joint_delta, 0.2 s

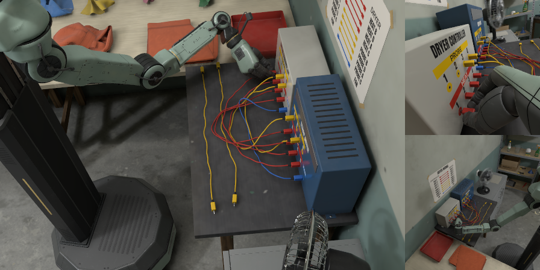R joints -51 43 55 -57 -91 143, 689 409 49, 72 13 -68, 17 -99 0, 0, tips 21 42 148, 21 69 150, 8 54 76, -14 52 68. Torso joints 592. Base. Camera 713 -761 1222, -16 58 -80, 98 17 -7

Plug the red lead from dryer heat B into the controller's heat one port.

R501503494500503502499t504524491i505475490r500500500 B500500500
